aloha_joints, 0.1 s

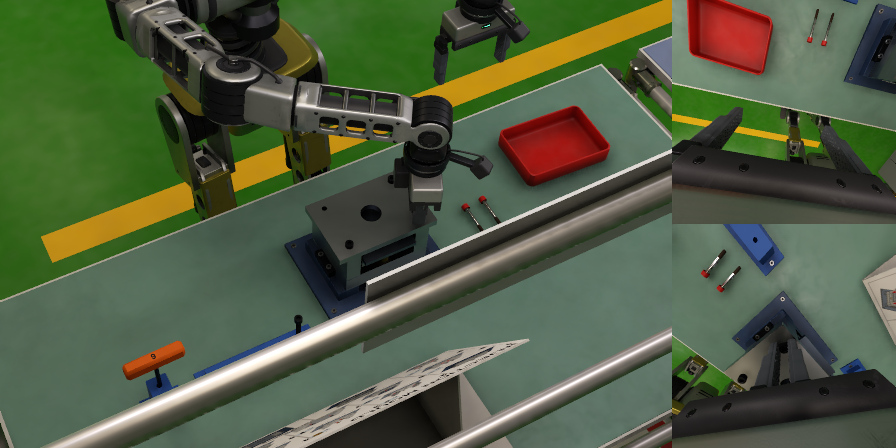R joints 102 2 -103 55 -73 87 -6, 539 -3 1068, 0 0 -100, 84 -55 0, 13. L joints 120 57 -104 117 -70 93 -127, 371 224 1131, 0 0 -100, -11 -99 0, 110. Torso joints 478. Base. Camera 1295 -699 2374, -49 35 -80, 56 83 2
[2.100, 0.991, -1.812, 2.049, -1.224, 1.625, -2.217, 1.00, 1.779, 0.037, -1.806, 0.957, -1.269, 1.512, -0.103, 0.11, 0.478, 0.000, 0.000, 0.000]

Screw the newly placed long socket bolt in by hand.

[2.099, 0.990, -1.812, 2.047, -1.224, 1.625, -2.217, 1.00, 1.785, 0.035, -1.821, 0.950, -1.253, 1.505, 0.193, 0.00, 0.478, 0.000, 0.000, 0.000]
